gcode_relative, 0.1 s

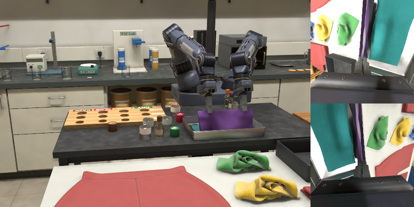R 688 -220 120, 38 0 -92, 92 -1 38, 2. L 689 -62 120, 38 0 -92, -92 1 -38, 2. Base. Camera 2007 -649 550, -95 14 -28, 14 99 -1

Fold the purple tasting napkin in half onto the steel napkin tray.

T1 G91 G1 X-7.7 Y0.4 Z-3.0 A0.1 B-0.9 C0.0 S0.0
T2 G91 G1 X-8.0 Y0.5 Z-2.7 A-0.1 B-0.6 C0.0 S0.3
